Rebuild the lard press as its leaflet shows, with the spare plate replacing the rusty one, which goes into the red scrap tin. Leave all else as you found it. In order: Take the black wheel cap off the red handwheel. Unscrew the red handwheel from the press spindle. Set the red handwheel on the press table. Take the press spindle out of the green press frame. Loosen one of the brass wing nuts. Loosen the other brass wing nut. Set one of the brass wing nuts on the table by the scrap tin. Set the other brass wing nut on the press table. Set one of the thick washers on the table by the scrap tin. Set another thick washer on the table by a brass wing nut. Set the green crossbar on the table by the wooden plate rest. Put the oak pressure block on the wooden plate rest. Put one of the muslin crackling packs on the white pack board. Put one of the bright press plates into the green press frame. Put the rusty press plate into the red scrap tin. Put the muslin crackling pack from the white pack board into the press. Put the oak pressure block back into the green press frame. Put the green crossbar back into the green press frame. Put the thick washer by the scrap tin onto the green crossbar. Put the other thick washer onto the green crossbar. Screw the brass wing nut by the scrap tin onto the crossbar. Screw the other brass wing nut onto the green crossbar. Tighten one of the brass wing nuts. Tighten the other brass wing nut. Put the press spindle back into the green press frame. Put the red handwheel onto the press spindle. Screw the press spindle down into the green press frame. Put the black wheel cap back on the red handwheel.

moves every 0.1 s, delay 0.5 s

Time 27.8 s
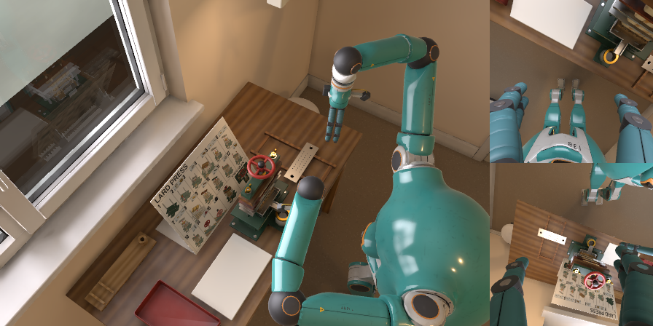C556 R556757456499600500484500401126t500425646i512574647m488574647e618723489 L532807389500600501515499599126t500575645i512426647m488426647e515765319

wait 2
R500500501
R500500504499499501500
R500500507498499502500e504505505
R500501509497499502500e506506506
R500501510497498502500e505508507
R499502512496497502500e505511509
R499504514496496503500e505513511
R498505515495495504500e505515512
R497506515494494504500e504517513
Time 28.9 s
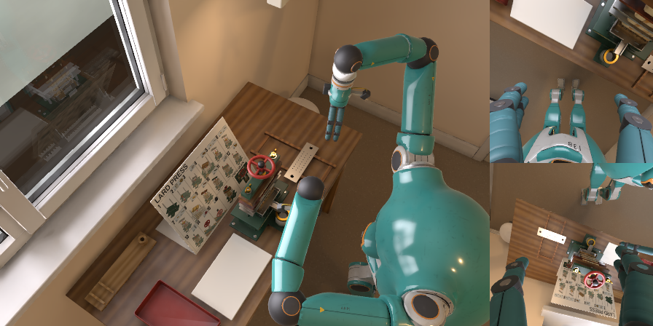C556 R556757458498600498485498401126t500425646i512574647m488574647e620725491 L532807389500600501515499599126t500575645i512426647m488426647e515765319

R496508514494494503500e501518513
R494510513494492503500e499519513
R493512511494490504500e496521513
R491513508494489504500e493522513
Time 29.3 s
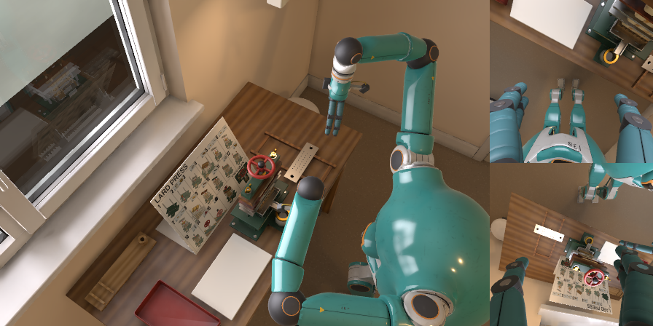C556 R555758463494599492490491401126t500425646i512574647m488574647e622731496 L532807389500600501515499599126t500575645i512426647m488426647e515765319

R488514505495488504500e489521512
R486515502495487504500e485521511
R484516498496485504500e481520510
R482515493496483503500e477518508
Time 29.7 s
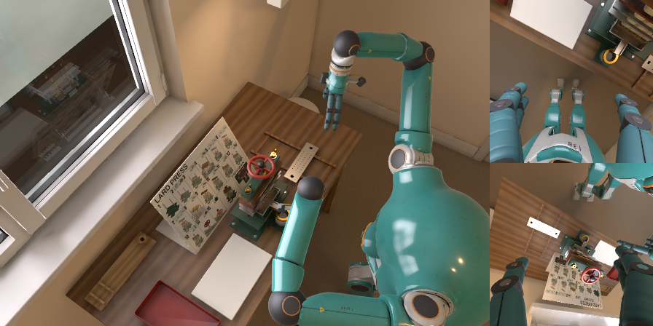C556 R553762469490598481502481402126t500425646i512574647m488574647e622740502 L532807389500600501515499599126t500575645i512426647m488426647e515766319

R481515490497482503500e474514505
R480514486499481504500e473513503
R480513482500481504500e470509500
R480510479501480503500e470505498
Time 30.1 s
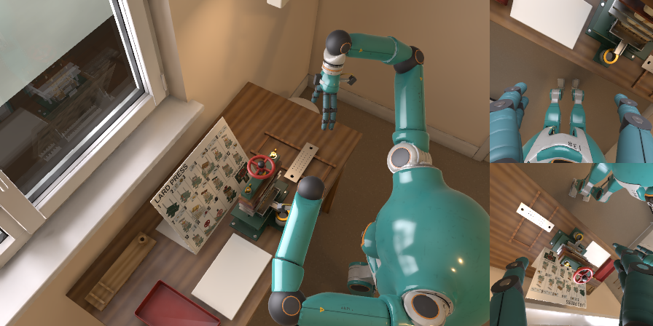C556 R548767471489595472518474405126t500425646i512574647m488574647e618747506 L532807389500600501515499599126t500575645i512426647m488426647e515766319

R481509477502480504500e469501495
R482507476503480504500e471498493
R484506476505480503500e471492490
R485504475506480503500e472489488
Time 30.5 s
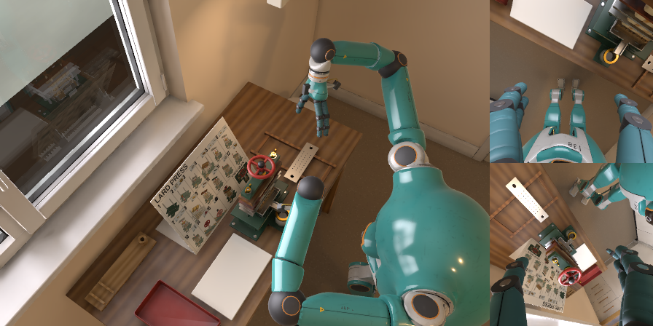C556 R539774466493593465548472417126t500425646i512574647m488574647e603755508 L532807389500600501515499599126t500575645i512426647m488426647e515765319

R487502476506482503500e474488487
R489502478507483503500e477486486
R490500481508484504500e481485486
R491500483508485503500e483484485
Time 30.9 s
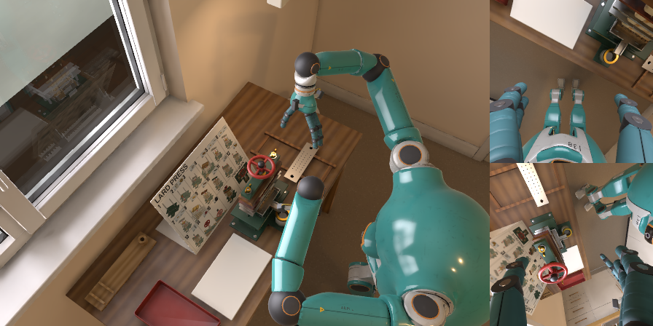C556 R531778456499595467572478434126t500425646i512574647m488574647e590754505 L532807389500600501515499599126t500575645i512426647m488426647e515766319

R493499485508486502500e487483486
R494498487508488503500e489483486
R495498489507490502500e491485487
R496498491506491502500e493486488
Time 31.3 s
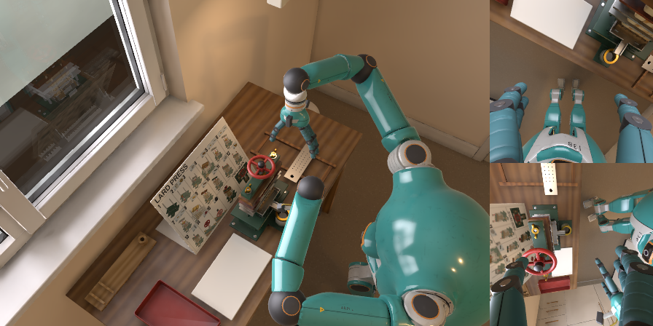C556 R526779446502597478588488455126t500425646i512574647m488574647e580748499 L532807389500600501515499599126t500575645i512426647m488426647e515765319

R497498494506492502500e495488490
R498498495505494501500e496490492
R498499496504496501500e498492494
R499499498
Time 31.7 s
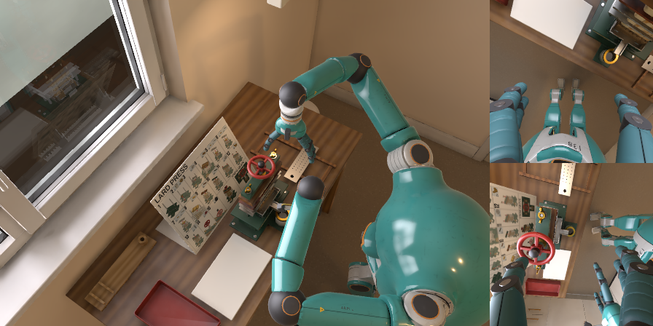C556 R523779440502599490596495472126t500425646i512574647m488574647e574741493 L532807389500600501515499599126t500575645i512426647m488426647e515766319

R500499499501499500500
R500499500
hold
hold
